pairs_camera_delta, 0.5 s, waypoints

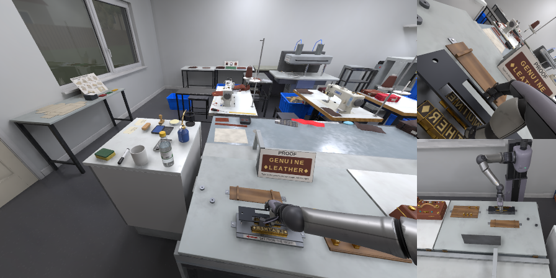R 254 322 613, -2 82 57, 14 -56 82, 54, tips 13 5 105, 20 72 105, 5 72 105, -8 36 47. Base. Camera 671, 0 -82 -57

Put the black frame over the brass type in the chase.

position x=-5 y=+22 z=-16 rotation rx=+0.3 ry=-0.4 rz=+0.5 grip=-15 thumb thumb_x=+2 thumb_y=+27 thumb_z=-4 index index_x=-1 index_y=-14 index_z=-1 middle middle_x=+0 middle_y=-14 middle_z=-3 ring ring_x=+0 ring_y=+0 ring_z=+0 | base forward=+0 left=+0 turn_left=+0.0
